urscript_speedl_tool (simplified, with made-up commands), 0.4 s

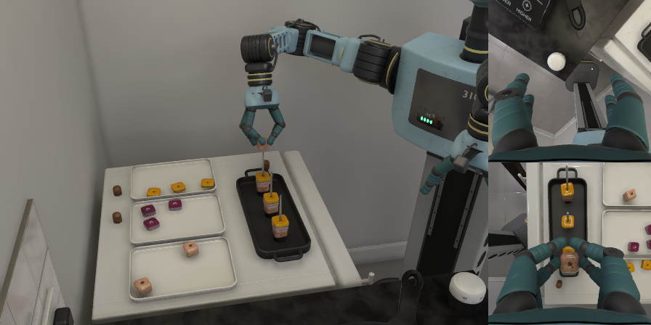R 41 656 1069, 6 91 -41, -98 -1 -18, 2, tips 19 -11 127, 19 7 126, -19 21 131, -19 -21 131. L 379 553 701, 0 100 0, -71 0 70, 112, tips 19 66 131, 19 -66 131, -19 -66 131, -19 66 131. Base. Camera 837, -1 56 83, 100 1 0

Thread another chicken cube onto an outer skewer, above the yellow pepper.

right: speedl(in_tool([0.001, 0.000, 0.002, 0.01, 0.00, 0.00]), a=5)
right: rq_move(251)
right: set_thumb([0.000, 0.000, 0.000])
right: set_index([0.000, 0.000, 0.000])
right: set_middle([0.000, 0.000, 0.000])
right: set_ring([0.000, 0.000, 0.000])
left: speedl(in_tool([0.001, 0.000, 0.000, 0.00, 0.00, 0.00]), a=5)
left: rq_move(0)
left: set_thumb([0.000, 0.000, 0.000])
left: set_index([0.000, 0.000, 0.000])
left: set_middle([0.000, 0.000, 0.000])
left: set_ring([0.000, 0.000, 0.000])
set_base([0.000, 0.000, 0.000])
